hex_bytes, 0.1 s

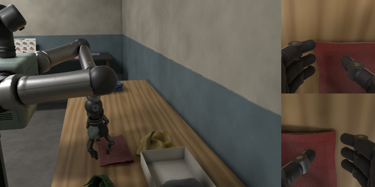R -180 610 1073, 10 99 3, -97 11 -23, 37, tips 0 -28 145, 23 27 146, 0 27 146, -23 27 146. L -233 609 1318, 12 99 3, 97 -12 19, 37, tips 0 28 145, 23 -27 146, 0 -27 146, -23 -27 147. Base. Camera 674, 0 29 96, 100 0 0

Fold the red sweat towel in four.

80980E80E7FB803821B228008008008008008008008008008008008007F77FA80B800800800B3A800800800800800800800800800800800800800800800
